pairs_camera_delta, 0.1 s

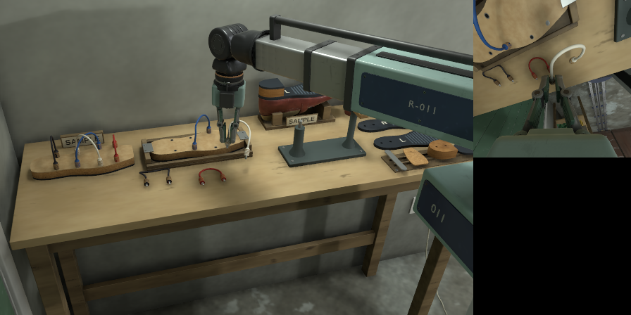R -21 -53 1142, -3 87 49, 99 7 -7, 11. Camera 713, 2 -82 -57

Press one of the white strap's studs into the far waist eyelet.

position x=-18 y=-22 z=+0 rotation rx=+11.7 ry=+5.6 rz=+1.9 grip=-11
